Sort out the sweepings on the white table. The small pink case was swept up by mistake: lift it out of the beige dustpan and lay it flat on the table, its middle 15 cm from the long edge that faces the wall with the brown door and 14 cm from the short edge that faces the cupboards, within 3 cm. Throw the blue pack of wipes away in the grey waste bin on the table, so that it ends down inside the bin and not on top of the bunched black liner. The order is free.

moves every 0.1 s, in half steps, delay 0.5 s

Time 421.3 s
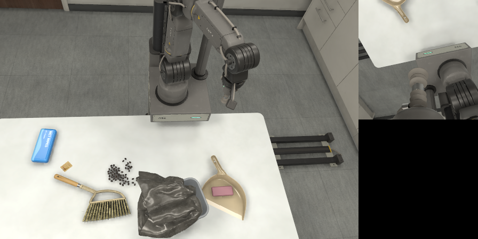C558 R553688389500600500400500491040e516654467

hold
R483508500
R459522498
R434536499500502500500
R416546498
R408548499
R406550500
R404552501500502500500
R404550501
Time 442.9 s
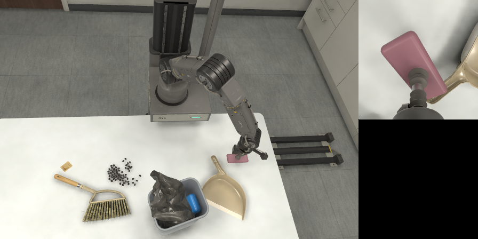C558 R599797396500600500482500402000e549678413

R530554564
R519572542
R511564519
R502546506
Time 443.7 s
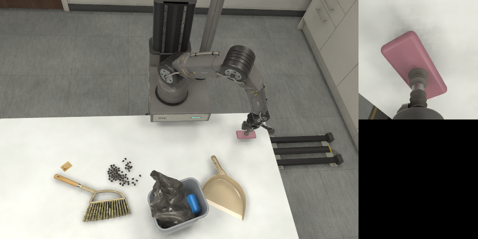C558 R614810427499600500482500402000e571686426

hold
R500502500500500500530
hold
hold
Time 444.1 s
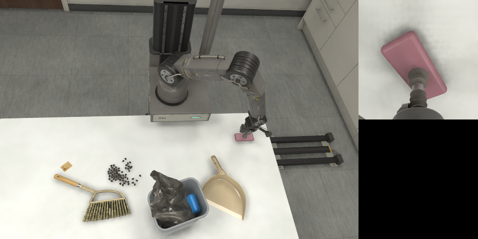C558 R614816427500600500482500402000e574689426

hold
hold
hold
R500484500
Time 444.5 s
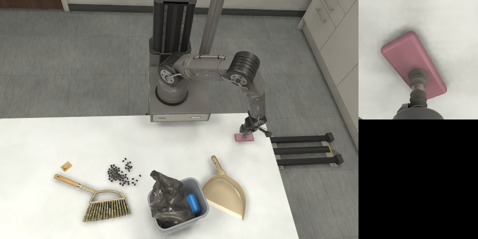C558 R614816427500600500482500402000e574689426

R500456500
R500428500
R500408500e441446502
R499412498
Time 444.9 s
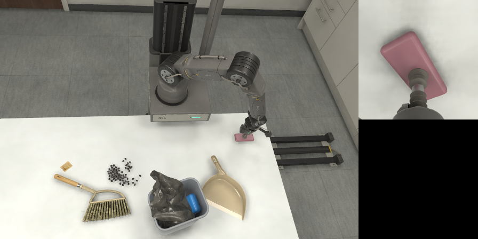C558 R614816427500600500482500402040e574689426

R499430498
R501456502
hold
hold
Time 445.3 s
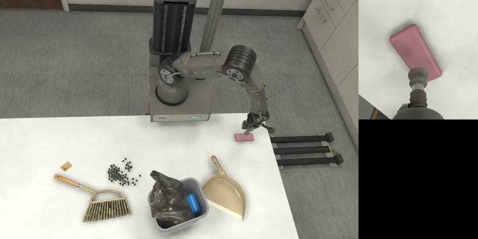C558 R614799427500600500482500402040e565680426

hold
R499500498
hold
hold
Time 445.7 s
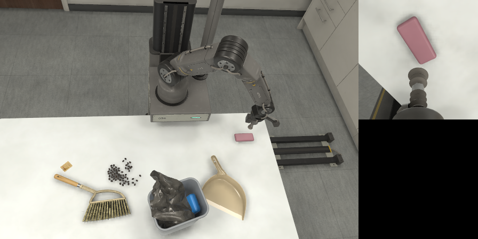C558 R614791427500600500482500402040e559674428

hold
hold
hold
hold
hold
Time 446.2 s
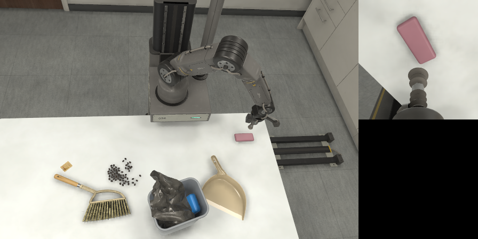C558 R614792427500600500482500402040e559674428

hold
hold
hold
hold
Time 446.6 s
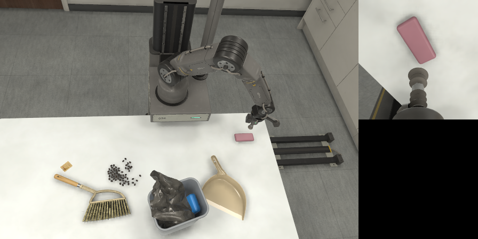C558 R614792427500600500482500402040e559674428

hold
hold
hold
hold
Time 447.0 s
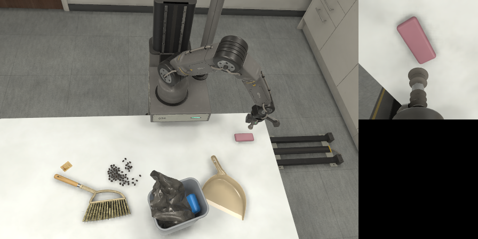C558 R614792427500600500482500402040e559674428

done
